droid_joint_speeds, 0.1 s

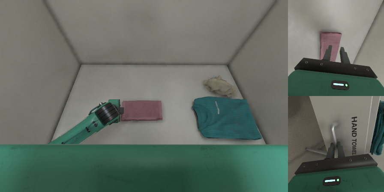R joints -23 47 -82 60 -93 -78 77, 48 -470 707, 88 0 -47, 47 0 88, 11. L joints 10 31 -47 130 3 -93 145, 438 145 1011, 53 1 -85, 85 0 53, 28. Torso joints 861. Base. Head 0 57. Camera 123 -1 1638, 54 0 -84, 0 -100 0

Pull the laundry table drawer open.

[-0.12, -0.09, -0.02, -0.17, -0.04, -0.14, 0.08, 0.95, 0.00, 0.00, 0.00, 0.00, 0.01, 0.01, 0.00, 0.74, 0.000, 0.000, 0.000, 0.00, 0.00, 0.00]
